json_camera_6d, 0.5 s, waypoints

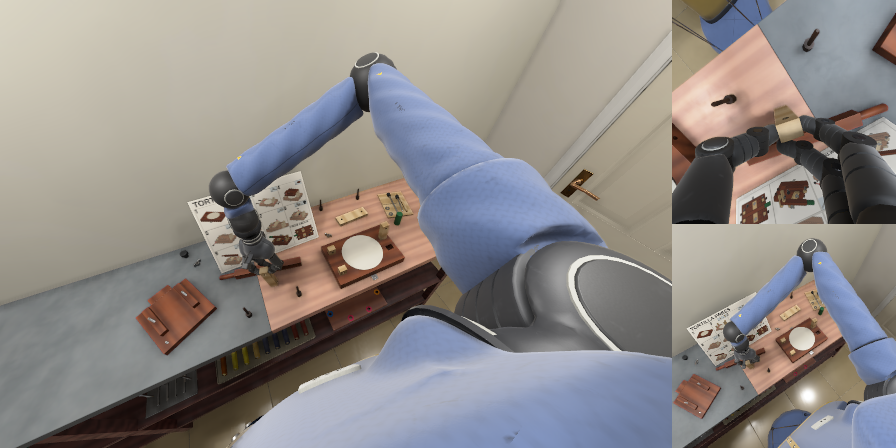R -247 159 800, 0 66 75, -98 -16 14, 8, tips 0 -16 174, 15 26 179, -15 1 171. Base. Head -30 49. Camera 1706, 0 -66 -76
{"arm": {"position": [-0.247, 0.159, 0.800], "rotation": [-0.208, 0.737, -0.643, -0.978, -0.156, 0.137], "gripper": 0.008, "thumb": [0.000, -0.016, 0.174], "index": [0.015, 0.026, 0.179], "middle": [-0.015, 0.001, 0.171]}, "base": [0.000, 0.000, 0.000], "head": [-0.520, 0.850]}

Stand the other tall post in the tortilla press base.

{"arm": {"position": [-0.218, 0.131, 0.782], "rotation": [-0.195, 0.733, -0.652, -0.981, -0.149, 0.126], "gripper": 0.000, "thumb": [0.000, 0.005, 0.164], "index": [0.015, -0.008, 0.165], "middle": [-0.015, 0.000, 0.170]}, "base": [0.000, 0.000, 0.000], "head": [-0.520, 0.850]}
